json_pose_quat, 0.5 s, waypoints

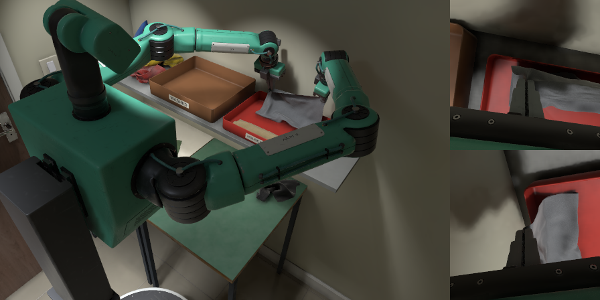R 819 -255 1295, 42 13 -90, -91 6 -42, 2. L 809 -39 1271, 34 -1 -94, 0 -100 1, 2. Base. Camera -263 -590 1960, 61 44 -66, 60 -80 3
{"right": {"position": [0.819, -0.255, 1.295], "rotation": [0.204, -0.676, 0.700, -0.102], "gripper": 0.002}, "left": {"position": [0.809, -0.039, 1.271], "rotation": [0.004, 0.985, 0.001, 0.172], "gripper": 0.002}, "base": [0.000, 0.000, 0.000]}

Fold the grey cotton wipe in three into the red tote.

{"right": {"position": [0.827, -0.257, 1.271], "rotation": [0.216, -0.672, 0.698, -0.117], "gripper": 0.000}, "left": {"position": [0.816, -0.038, 1.252], "rotation": [0.002, 0.984, 0.001, 0.176], "gripper": 0.000}}
